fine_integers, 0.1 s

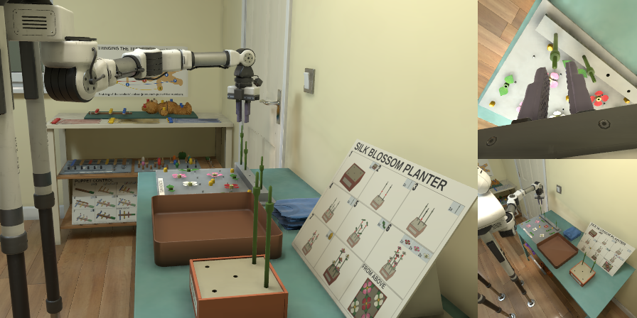R 773 426 213, 1 1 -100, 77 -63 0, 20. Base. Camera 434 -1248 466, 19 95 -23, 98 -19 2
77311,42613,21263,-28357,-13440,-135,1990,0,0,0

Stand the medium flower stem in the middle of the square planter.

77311,42612,20864,-28348,-13440,-152,1990,-5,3,0
